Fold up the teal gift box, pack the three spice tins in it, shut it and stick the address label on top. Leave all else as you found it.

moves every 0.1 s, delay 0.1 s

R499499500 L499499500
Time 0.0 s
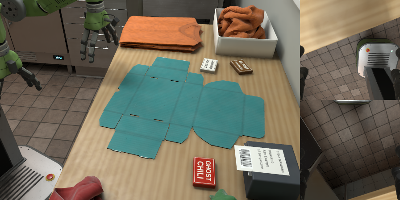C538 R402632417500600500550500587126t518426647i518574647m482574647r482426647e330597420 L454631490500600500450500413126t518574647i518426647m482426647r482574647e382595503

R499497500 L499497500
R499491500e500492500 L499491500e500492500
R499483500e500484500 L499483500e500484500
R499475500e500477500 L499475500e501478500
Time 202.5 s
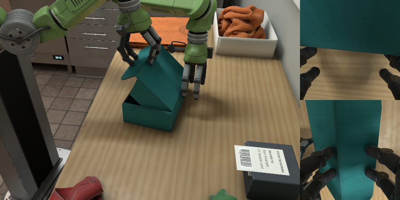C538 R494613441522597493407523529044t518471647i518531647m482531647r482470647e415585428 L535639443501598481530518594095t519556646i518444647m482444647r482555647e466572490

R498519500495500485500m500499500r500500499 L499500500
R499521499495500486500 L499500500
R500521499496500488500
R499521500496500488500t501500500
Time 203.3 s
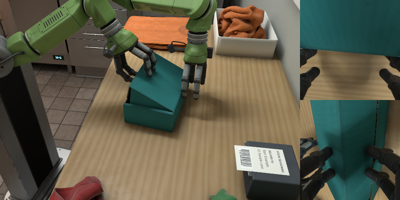C538 R494626441555581482422558524047t519467647i518530647m482531646r482467646e394601424 L535639442501598481531518593096t518556646i518444647m482444647r482555647e466572490

R498507500499500497500t500506499i500495499m500496499r500507499
Rt500510498i500492499m500492499r500513498
Rm500493499
Ri500493499
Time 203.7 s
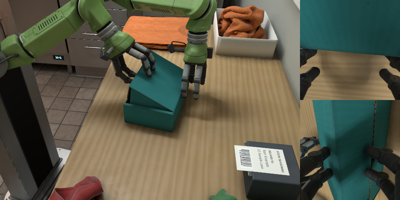C538 R493626441559578482425562523049t519465647i518530646m482530646r482466647e390602423 L535639442501598481531518593096t518556646i518444647m482444647r482555647e467572490

Rr500512498
R499505499500500499500 Lt500501500
R500505498498500494500
R501505498496500488500
R502502498496499490500i500494499m500494499
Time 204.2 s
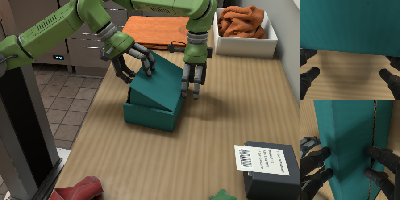C538 R494627441562576481427565523044t519468646i518529646m482529646r482469646e388602422 L535639442501598481530518593096t518557646i518444647m482444647r482555647e466572490

R500499499499499497500i500493498m500494498r500505499
R499499500501500504500m500494499
R498500501503500508500m500495499
R497501501504500511500i500496500m500497500r500505499
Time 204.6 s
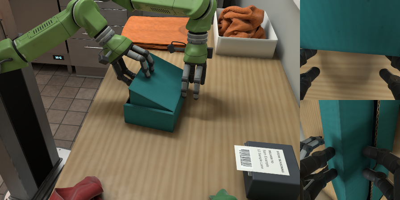C538 R494627441566572480431569521038t519472646i518526645m482526645r482472646e386603421 L535639442501598481530518594096t518557646i518444647m482444647r482555647e466572490

R497502501504500513500i500497500
R497501501504500513500
R497501501503500511500 Lt500500501
R498501500502500507500t500506499i500495499m500495499r500508499
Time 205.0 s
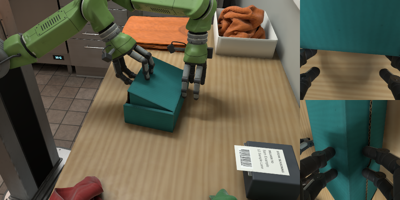C538 R493628441553583484421556524037t519472646i518525646m482525646r482472646e392601424 L535639442501598481530518594097t518557646i518444647m482444647r482555647e466572490

Rm500494499 Lt500499500
Rr500508499
Ri500496500
R498501500500500501500t500502500i500497500m500497500r500505499
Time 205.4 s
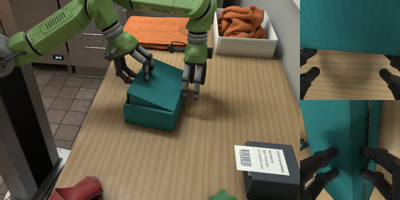C538 R493628441548586486417550525032t519475646i518523646m482523645r482474646e395600424 L535639442501598481530518594096t518556647i518444647m482444647r482555647e466572490

R497503501502500506500t500501500i500499500m500499500r500501500
R495505501503500511500t500499500i500501500m500501500r500499500
R494505501504500514500t500498500i500503500m500503500r500498500
R493504502504500513500t500497500i500504500m500504500r500498500
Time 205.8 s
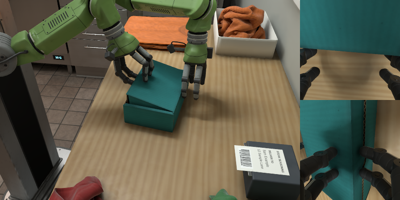C538 R492629441542590488414543526031t519475646i518522646m482522646r482473646e397599425 L535639442501598481530518594096t518556647i518444647m482444647r482555647e466572490

R493498502503500508500t500497500i500504500m500504500r500499500
R491493502i500503500m500503500
R487492503i500504500m500504500
R484494505t500499500i500504500m500504500
